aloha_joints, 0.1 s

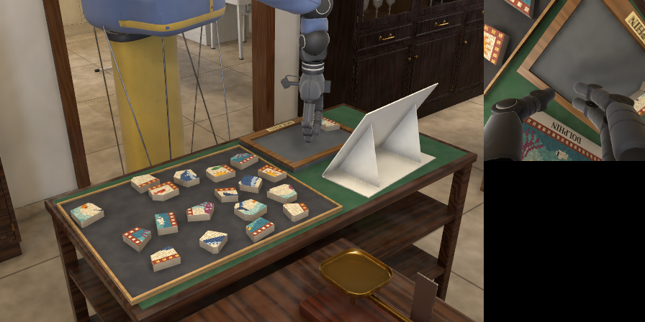R joints 96 41 -117 97 -67 2 36, 780 -287 83, 0 0 -100, -34 94 0, 31, tips 0 -28 176, 15 26 178, -15 26 178. Torso joints 776. Camera 1422 -1536 710, -51 73 -46, 82 57 -2
[1.680, 0.714, -2.045, 1.692, -1.163, 0.032, 0.620, 0.20, 0.000, -0.028, 0.176, 0.015, 0.026, 0.178, -0.015, 0.026, 0.178, 0.776]

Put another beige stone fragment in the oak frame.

[1.681, 0.777, -2.038, 1.642, -1.179, 0.042, 0.800, 0.20, 0.000, -0.028, 0.176, 0.015, 0.026, 0.179, -0.015, 0.025, 0.178, 0.772]
